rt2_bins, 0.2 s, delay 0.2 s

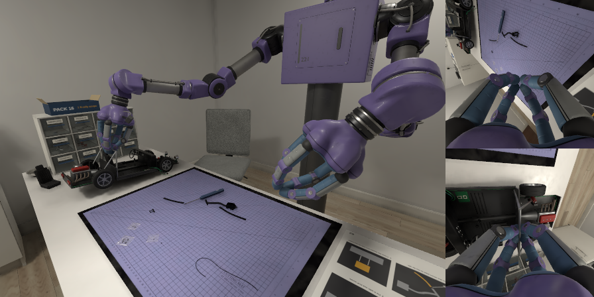R 779 -569 147, 33 -10 -94, 63 -72 30, 0, tips 0 -9 179, 8 -2 179, -1 7 180, -9 1 180. L 679 119 167, 20 -64 -74, -84 28 -47, 9, tips 0 14 179, 13 0 179, 0 -14 179, -14 0 179. Camera 1080 288 390, -72 -62 -31, -65 76 -3

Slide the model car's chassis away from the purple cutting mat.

0 128 128 128 128 128 128 255 128 128 128 128 128 128 128 128 128 128 128 128 128 128 128 128 128 128 244 128 128 128 128 128 128 128 128 128 128 128 128
